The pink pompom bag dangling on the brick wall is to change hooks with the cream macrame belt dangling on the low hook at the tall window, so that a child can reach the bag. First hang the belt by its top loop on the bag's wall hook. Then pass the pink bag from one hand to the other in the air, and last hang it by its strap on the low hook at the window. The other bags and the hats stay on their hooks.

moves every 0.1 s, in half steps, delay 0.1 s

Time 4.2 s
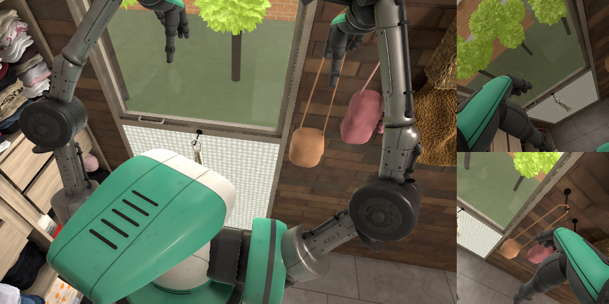C548 R551583383500600500519500598096t515488623i521606624m504606625r487607622l472604602e560602309 L467583408500600500482500402096t515512623i521394624m504394625r487393622l472396602e410596357

hold
R500504500 L500504500e500506504
R500514500e500514500 L500514500e500520514
R501528502e498528501 L499528503e501538521
R499540503e501542502 L499542503e499550522
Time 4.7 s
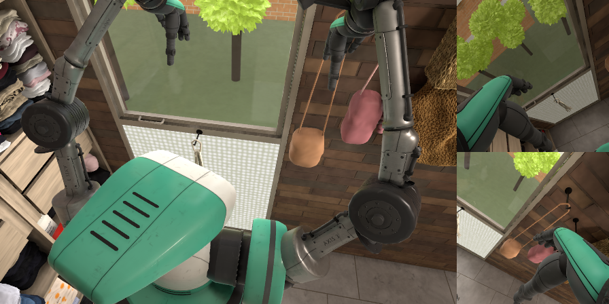C548 R551587383500600500520500598096t515488623i521606624m504606625r487607622l472604602e560605309 L467586408500600500482500402096t515512623i521394624m504394625r487393622l472396602e410600359

R499550503e506550501 L499552503e496554524
R501552502e506550499 L501552502e495554522
R500546500e501544502 L501544502e501550516
R500542500e500544504 L500542500e503548512
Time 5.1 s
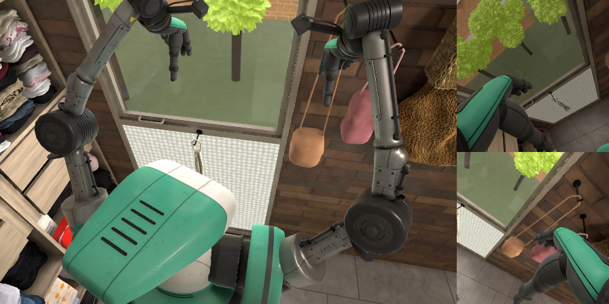C548 R552598384500600500519500598096t515488623i521606624m504606625r487607622l472604602e562615309 L467598409501600500482500402096t515512623i521394624m504394625r487393622l472396602e409611364

R499540498e499544506 L499542498e505546511
R500542500e500544504 L500542500e504548514
R500540500e499542506 L500540500e505546511
R500540500e501544506 L500542500e503544508
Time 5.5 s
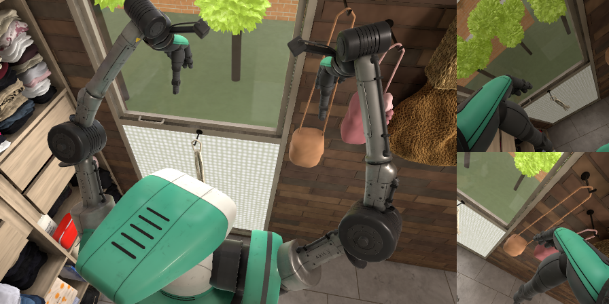C548 R552608384500600500519500598096t515488623i521606624m504606625r487607622l472604602e562625310 L467607409501600500482500402096t515512623i521394624m504394625r487393622l472396602e409622367

R500540500e501544506 L500540500e501542506
R499540498e500542504 L499540498e499540503
R498534497e497540507 L500532496e506538499
R500522496e492532510 L499520494e511530495
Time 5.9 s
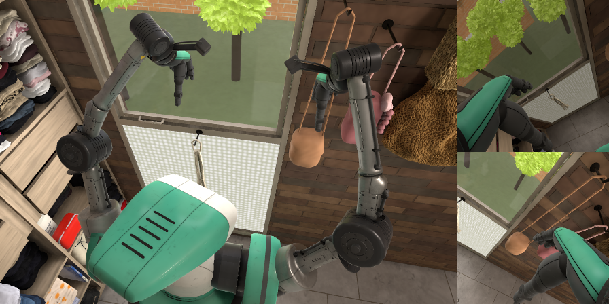C548 R551616384500600500520500598096t515488623i521606624m504606625r487607622l472604602e562635311 L467616409501600500482500402096t515512623i521394624m504394625r487393622l472396602e409631367

R500506496
hold
hold
hold
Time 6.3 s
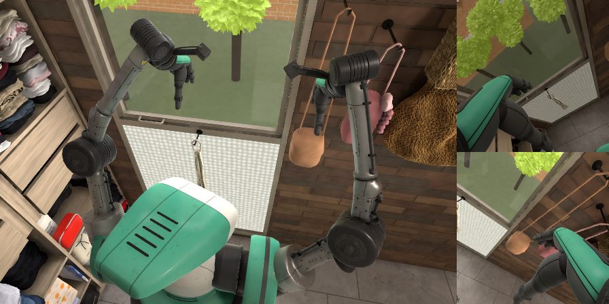C548 R551617383500600500519500598096t515488623i521606624m504606625r487607622l472604602e561636311 L467616408501600500482500402096t515512623i521394624m504394625r487393622l472396602e411633367

L500502500
E499498
E495481
E486452
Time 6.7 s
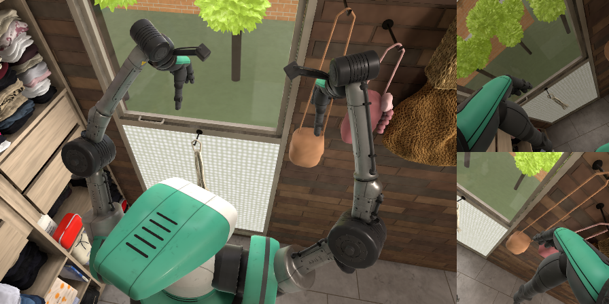C548 R551617383500600500519500598096t515488623i521606624m504606625r487607622l472604602e561637311 L467616408500600500482500402096t515512623i521394624m504394625r487393622l472396602e410633367

E478420
E472402
E473404
E480428
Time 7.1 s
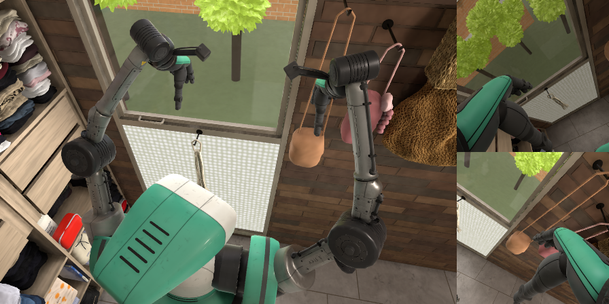C548 R551617383500600500519500598096t515488623i521606624m504606625r487607622l472604602e561637311 L467616408500600500482500402096t515512623i521394624m504394625r487393622l472396602e410633367

hold
hold
hold
hold
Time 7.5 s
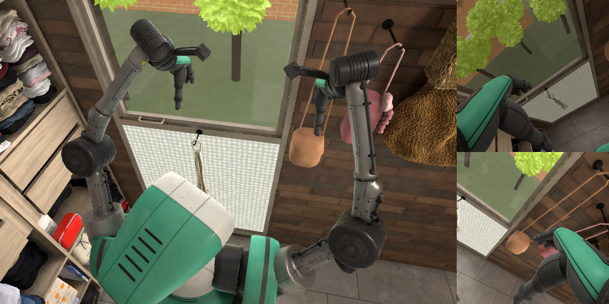C548 R551617383500600500519500598096t515488623i521606624m504606625r487607622l472604602e561637311 L467616408500600500482500402096t515512623i521394624m504394625r487393622l472396602e410633367

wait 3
Rt500499500i500502500
Rt500493497i500508496m500504498r500502499
Rt500485492i500512493m500513492r500509495l500505497
Rt501480488i500520487m500516489r500513492l499509494
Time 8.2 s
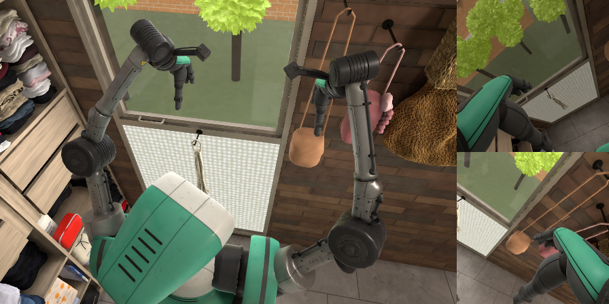C548 R551617383500600500519500598096t515482621i521610623m504611623r487609620l472605602e561637311 L467617408500600500482500402096t515512623i521394624m504394625r487393622l472396602e410633367

Rt499483487i500520485m500516488r500520485l498516486
Rt499489490i500513489m500511491l498516484
Rt500495494i500506493m500509493r500510492
Ri500502497m500505496r500505496
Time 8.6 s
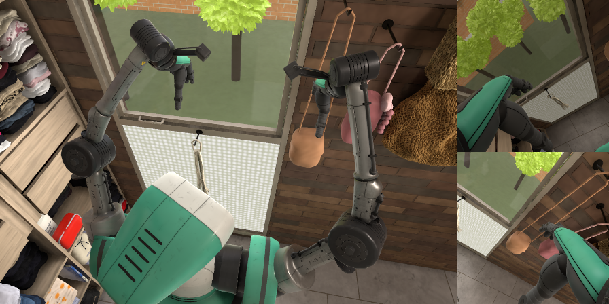C548 R551617383500600500519500598096t515464607i521629609m504628610r487629606l471621589e561637311 L467617408500600500482500402096t515512623i521394624m504394625r487393622l472396602e410633367

hold
R513510502510508505500t500505504i500495504m500495504r500495504l501498502 L494518521500500494500
R535530507526524515500i500495504m500495504r500495504 L486550554500502482500
R549544511537534521500t500504504i500496504m500495504r500495504l501497503 L476574578500502472500
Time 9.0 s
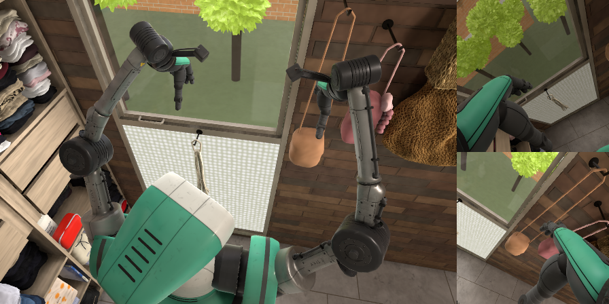C548 R555620384495599509528492596096t515467609i521626610m504627611r487627608l471619591e567641307 L466621413506600500481502402096t515512623i521394624m504394625r487393622l472396602e403636371

R551550514542536522500t500503503i500496504m500496504r500496504 L475584582501500467500
R551552514545534522500 L471588577502498465500
R550554516545532522500t500503502m500497502 L469590571502496465500
R550558518545530525500t500501500i500498501m500499500 L469592568502494465500e407582513
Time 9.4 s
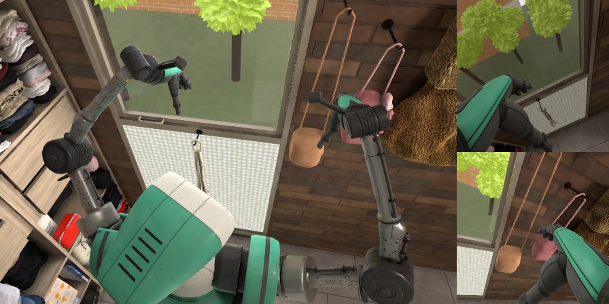C548 R566631389486589543554470579096t516470612i521622614m504623615r487623612l472616593e583661297 L461641430531595502484507402096t515512623i521394624m504394625r487393622l472396602e381652381

R549562521545528525500t500507505i500494503m500497501r500499500 L467596567503494463500e412582501
R548566522548526525500t500501501i500499500m500501500 L466598562502492462500
R546566527548524525500t500503502i500497502m500499501 L464600559502490462500
R547568528546522527500t500509504i500495502m500496501 L461602556505488462500
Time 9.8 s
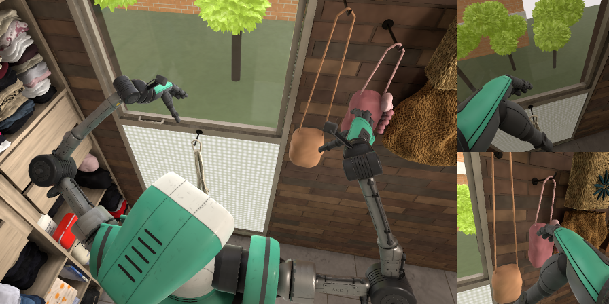C548 R576644394482564575574459553096t516474615i521619615m504622615r487622612l472616593e595694304 L454661444556583506492513401096t515512623i521394624m504394625r487393622l472396602e363671380

R549572530546520529500t499499499i500501499m500499500e489684580 L457604552505488462500
R550572528547520531500t500496498i500504498m500501500e461674559 L455604546503488461500
R555572524544522531500 L453604540503488461500
R556570523544524531500t500497498 L450606534503486461500
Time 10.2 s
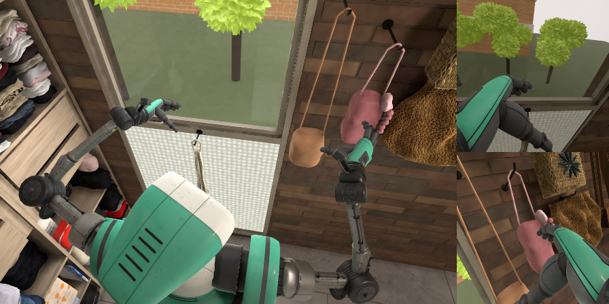C548 R587657401484528594589463527096t515473614i521621615m504621616r487622612l472616593e588732318 L446684455576563515506516402096t515512623i521394624m504394625r487393622l472396602e351688371

R558570525543526532500 L448606528503486461500
R558570525543528532500 L444606524505488462500
R560568525543528532500 L440606519503490463500
R553562523537526529500 L444594511501494467500
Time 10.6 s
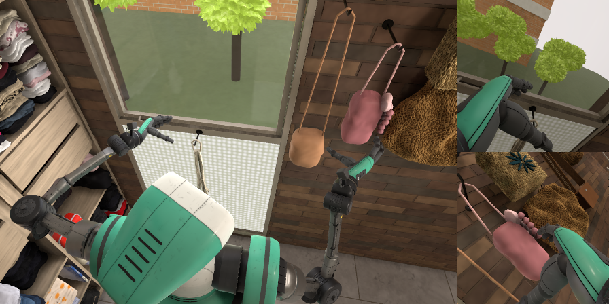C548 R599669406500492600598481499096t515473614i521621614m504622616r487622612l472616593e568756323 L434706461589539524519515403096t515512623i521394624m504394625r487393622l472396602e345698359

R544550521528520524500 L453574503501496476500
R535540517523518518500 L462558501500496482500
R533536514520516517500 L463554500501496483500
R522526510513510512500 L451568497499500480500
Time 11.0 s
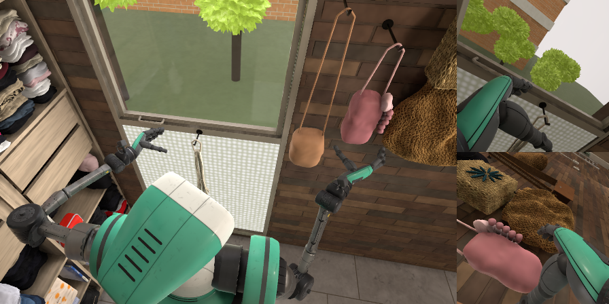C548 R608677409516474595599498483096t515473614i521621614m504622616r487622612l472616593e553764331 L425720461593524527524513404096t515512623i521394624m504394625r487393622l472396602e343700355

L434586493498502476500
L427594485495504475500
R502500499500502500500 L425592482495504478500
L425590480493506480500
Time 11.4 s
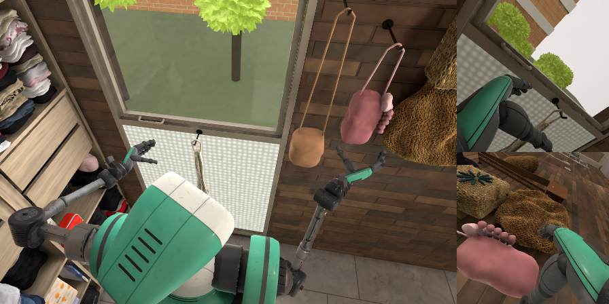C548 R609678410518472594598500481096t515473614i521621614m504622616r487622612l472616593e550764332 L410739459597508524523506403096t515512623i521394624m504394625r487393622l472396602e343702354

L425586477492508481500
L449556483495506488500
L479520494
hold
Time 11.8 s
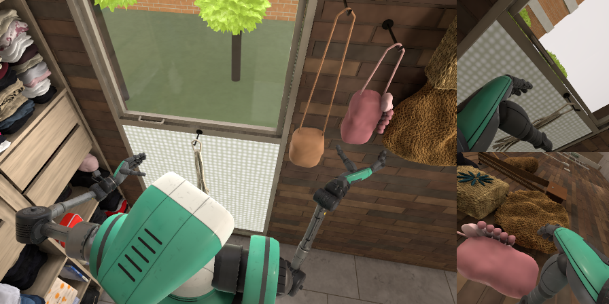C548 R609678410518472594598500481096t515473614i521621614m504621616r487622612l472616593e550764332 L399751455598500520520500402096t515512623i521394624m504394625r487393622l472396602e344704357

hold
R500500500 L503498500
hold
hold
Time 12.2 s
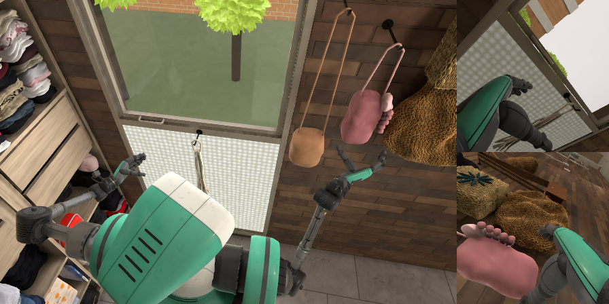C548 R609678410518472594598500481096t515473614i521621614m504621616r487622612l472616593e550764332 L399751455598500520520500402096t515512623i521394624m504394625r487393622l472396602e344704357

R498500501 L501498502
hold
hold
R502492527500498500500t500501501i500498501m500498501r500499501l499500500e510490515
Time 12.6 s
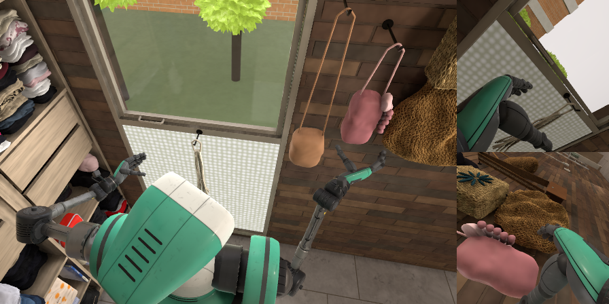C548 R609679410518472594598500481096t515473614i521621614m504621616r487622612l472616593e550764333 L399751455598500520520500402096t515512623i521394624m504394625r487393622l472396602e344704357

R504488554t500504502i500497501r500495504l500498502e513482537
R505486564t501516507i500491504m500495502e509480548
R503488566t500503502i500496503m500496503l500497503e504478549
R502486564500498500500t500500501i500499502m500496503r500496502
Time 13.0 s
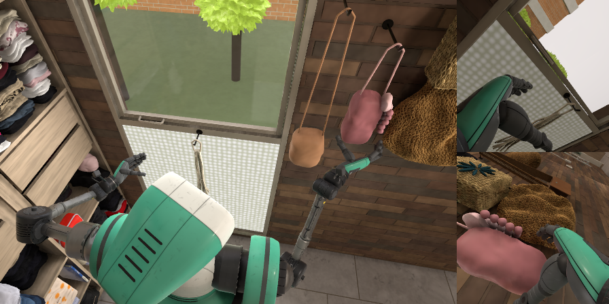C548 R610676423518472594598500482096t515483619i521615618m504617618r488617615l472614595e552760342 L399751455598500520520500402096t515512623i521394624m504394625r487393622l472396602e344704357

R502486558t500496499i500500502m500497503
R503492534i500498502
R501498510t500505502i500495502m500498501
Rt500499500i500498501m500500501
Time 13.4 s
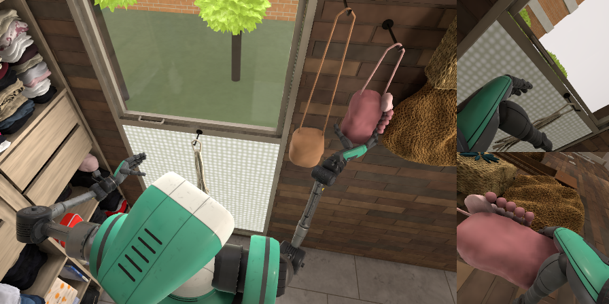C548 R610674431517472595598500483096t515480618i521614620m504614621r488615617l472612597e552757348 L399751455598500520520500402096t515512623i521394624m504394625r487393622l472396602e344704357

Rt500505502i500495502m500498501r500496503l500496503
Rt500516504i500490504m500495501r500494504l500494504
Rt500502501i500496502m500495502r500497502l500497502
Rt500503503i500495503m500491504r500494503l500495504
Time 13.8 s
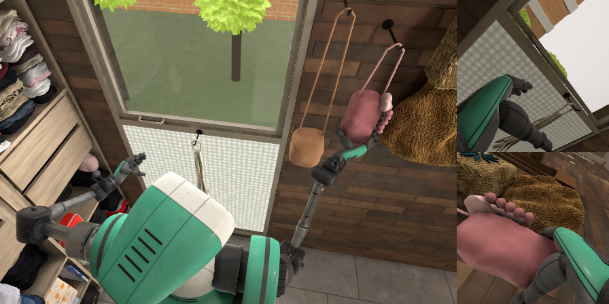C548 R610674431517472595598500483096t515491622i521606623m504610622r488610620l472607600e552757348 L399751455598500520520500402096t515512623i521394624m504394625r487393622l472396602e344704357

Rt500501502i500494502m500491503r500490502l500492505
Rt500507503i500491502m500490502r500489502l500491505
Rt500498499i500503499m500490500r500489500l501493504
Rt500499499i500501500m500498500l501495502
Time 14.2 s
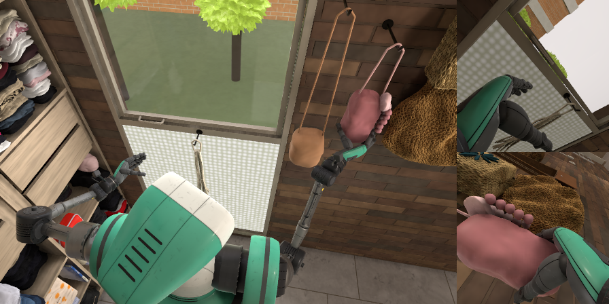C548 R610674431517472595598500483096t515489623i521603624m504601625r488599622l472598605e552757348 L399751455598500520520500402096t515512623i521394624m504394625r487393622l472396602e344704357

Rt500517504i500487503m500496501
Rt501537504i500475504m500493501
Rt501546501i500473502m500489500r500493501
Rt502541501i499474502m500487500r500491501
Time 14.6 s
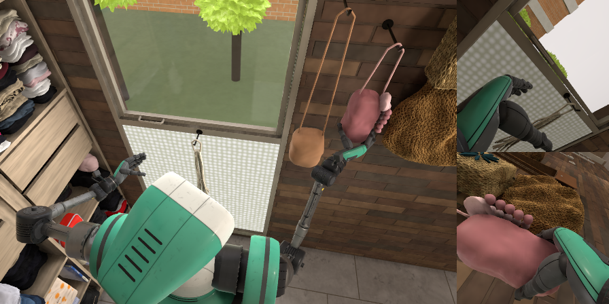C548 R610674431517472595598500483087t515497625i521599625m504599625r488596621l473595606e552757348 L399751455598500520520500402096t515512623i521394624m504394625r487393622l472396602e344704357

Rt502541500i499470500m500483499r500490501l500497502
Rr500491500
Rt502538499i499473499m500485499r500492500l500496502
Rr500492500
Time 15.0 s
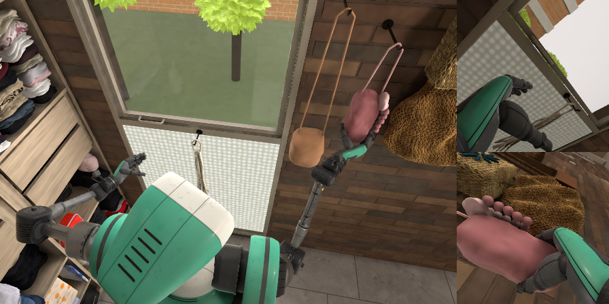C548 R610674431517472595598500483073t514504627i521592626m504592625r488590622l473592608e552757348 L399751455598500520520500402096t515512623i521394624m504394625r487393622l472396602e344704357

Rr500491500
R503496500t502534496i499475498m500488499r500491499l500498501
R503478500
R500456497t503533495m500489499r500491499l500497501
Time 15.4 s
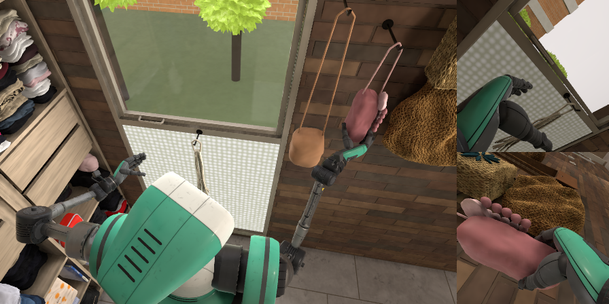C548 R611672431517473595598500482063t514509627i520587626m504587625r488585621l472590609e553756349 L399751455598500520520500402096t515512623i521394624m504394625r487393622l472396602e344704357

R496448485t504533493i500477497m501489498l500497500e524476516
R493456470
R489470447497500500500t503534493i500477497m501490499r500492499l500497500
R486482428496502501500t502536491i500476496m501489498r500492499l500496500
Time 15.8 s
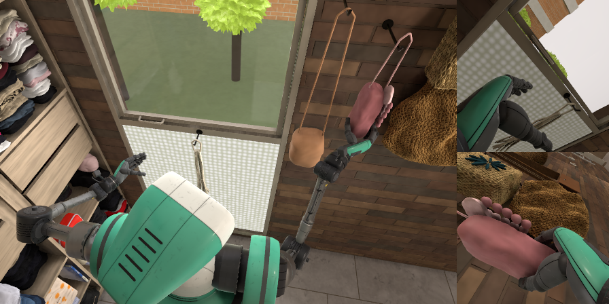C548 R609664425517473595598500482058t515511626i520584625m504584625r488581621l473586609e557753350 L399751455598500520520500402096t515512623i521394624m504394625r487393622l472396602e344704357

R479486426496502501500t502536491i500475496m501488499l500495500e512510474
R470482436496502501500e511504483
R448470460496500501500e508490506
R427458485494500500500t503537491r500493500e506476532
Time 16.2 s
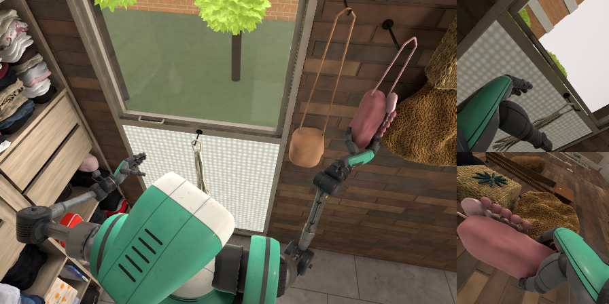C548 R602660412518477596598501481056t515511625i520582625m504582625r488579621l473581609e559753347 L400751455598500520520501402096t515512623i521394624m504394625r487393622l472396602e344704357

R415450499494500500500e504464549
R410450502496500501500e502454556
R412450501496498501500e502448558
R413450500494498500500
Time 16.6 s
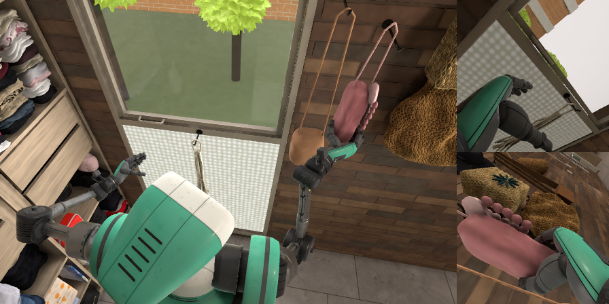C548 R583650412519481596598501481056t515511625i520582625m504582625r488579622l473581609e559744359 L399751455598500520520500402096t515512623i521394624m504394625r487393622l472396602e344704357

R413450500494498500500
R419452500494498500500
R449470501
R482488500t501536491m500491498
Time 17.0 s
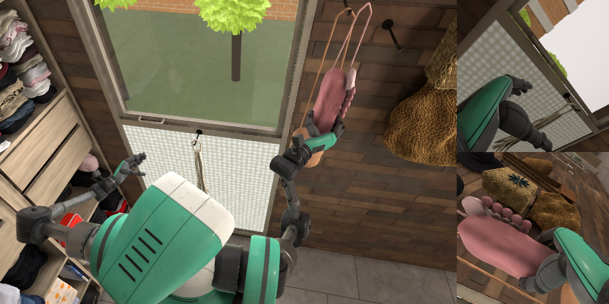C548 R567642412519484597598500481056t515511625i520582625m504582625r488579622l473581609e557732370 L399751455598500520520500402096t515512623i521394624m504394625r487393622l472396602e344704357

R502498499500500500500
hold
R504498502
R511496519495500494500e514498491
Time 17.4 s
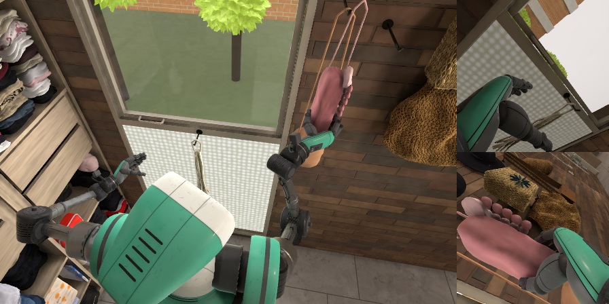C548 R568641412519485597598500481056t515511625i520582625m503582625r488579622l473581609e557731370 L400751455598500520520500402096t515512623i521394624m504394625r487393622l472396602e344704357

R519496539490502488500
R520498549492502491500
R514502548497502497500
R508508540
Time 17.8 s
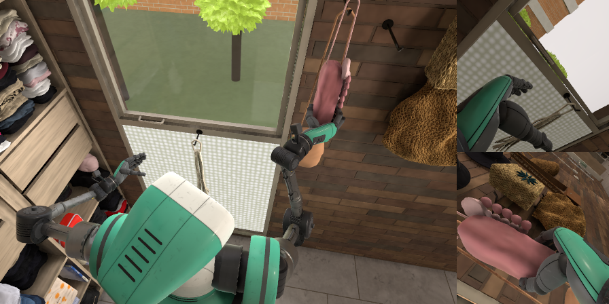C548 R572642422519489597598493480056t515511625i520582625m503582625r488579622l473581609e558731369 L400751455598500520520500402096t515512623i521394624m504394625r487393622l472396602e344704357

R504514533
R504528520e503524485
R502538509502500499500e505534475
R501544504e501540470
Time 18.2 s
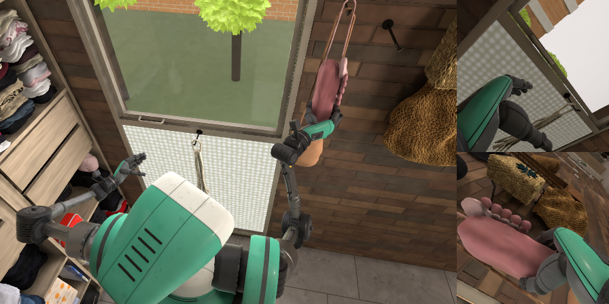C548 R573648427519488597598493480056t515511625i520582625m503582625r488579622l473581609e558736366 L399751455598500520520500402096t515512623i521394624m504394625r487393622l472396602e344704357

R503540503503500500500e500536472
R501524502
R500508500
hold
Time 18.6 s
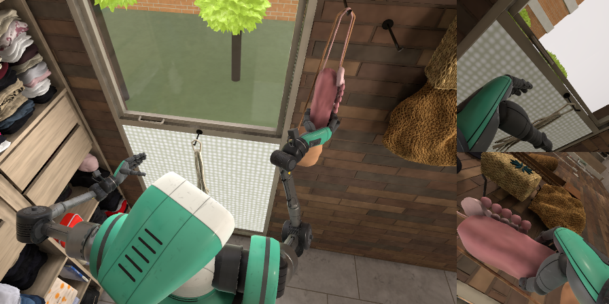C548 R573653427519487597598493480056t515511625i520582625m504582625r488579622l473581609e558741362 L399751455598500520520500402096t515512623i521394624m504394625r487393622l472396602e344704357

Rt500536492m501492499r500495499
hold
Rt499530494i501482497m501493499r500496499
Rt500512499i500493500m500497500r500498500
Rt500499500i499500500m499500500r500500501
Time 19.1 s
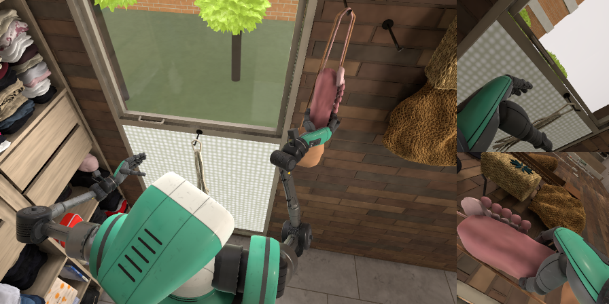C548 R573653427519487597598493480057t515510625i521582625m504582625r488579622l473581609e558741362 L399751455598500520520500402096t515512623i521394624m504394625r487393622l472396602e344704357

Rt500499500i499501500m499501500r500501500l500502500
Rt500499500i500502500m500502500r500502500l500503500
Ri500502500m500502500r500503500l500503500
Rt499497500i500504500m500505500r500506500l500506500
